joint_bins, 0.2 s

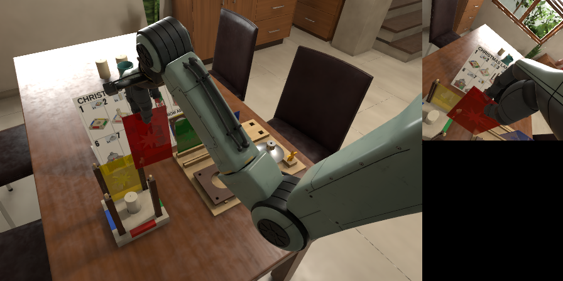R joints -72 18 117 -13 -97 13, 279 528 393, 3 3 -100, 60 80 4, 0, tips 20 47 148, 31 64 149, 8 63 150, -13 51 68. Torso joints 823. Base. Camera -152 191 809, 68 26 -69, 37 -93 1

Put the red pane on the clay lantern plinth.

104 132 136 113 114 139 0 128 128 128 128 128 128 128 128 128 128 128 128 128 128 128 128
